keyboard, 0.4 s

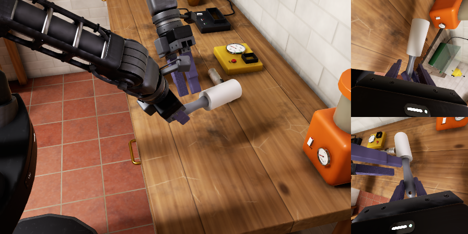R 6 528 628, 35 82 46, 56 22 -80, 30. L 31 499 682, 30 78 -55, 45 -62 -64, 52. Camera 672, 0 65 76, 100 0 0

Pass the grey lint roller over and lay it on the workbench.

R> d1 f37 w1 k4 e7 l2 x30 L> a47 r28 w57
